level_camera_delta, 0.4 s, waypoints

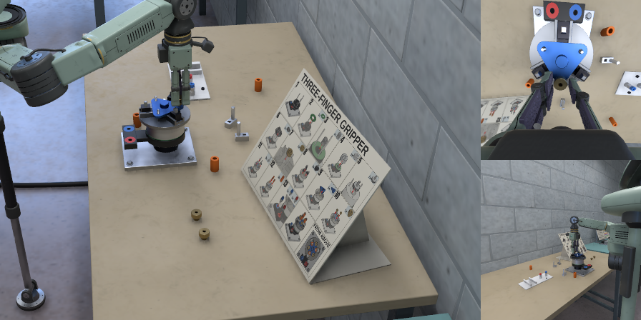R -126 978 1647, 0 100 0, -23 0 97, 28. Base. Camera 1139, 1 58 81, 100 -3 0

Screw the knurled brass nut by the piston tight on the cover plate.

R500500499500389500500 B500500500
